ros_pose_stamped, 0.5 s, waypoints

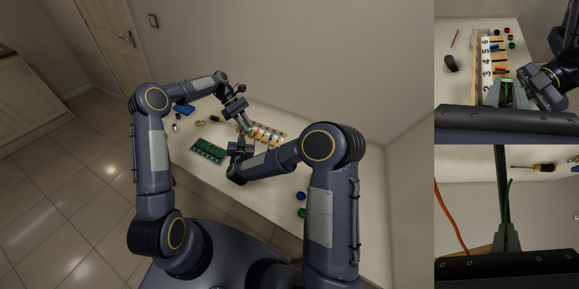R 544 107 182, 96 20 -17, -20 98 0, 3. L 534 88 259, -30 -73 -62, -93 38 0, 20. Camera 45 30 733, 58 23 -78, 37 -93 0
right_pose: {position: {x: 0.5443, y: 0.1067, z: 0.1822}, orientation: {x: -0.077, y: 0.761, z: 0.066, w: 0.640}}
right_gripper: {position: 0.0030}
left_pose: {position: {x: 0.5337, y: 0.0875, z: 0.2590}, orientation: {x: 0.501, y: -0.746, z: 0.244, w: 0.364}}
left_gripper: {position: 0.0199}

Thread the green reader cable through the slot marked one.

right_pose: {position: {x: 0.5446, y: 0.1062, z: 0.1799}, orientation: {x: -0.077, y: 0.761, z: 0.066, w: 0.640}}
right_gripper: {position: 0.0000}
left_pose: {position: {x: 0.5373, y: 0.0849, z: 0.2555}, orientation: {x: 0.501, y: -0.746, z: 0.244, w: 0.363}}
left_gripper: {position: 0.0379}
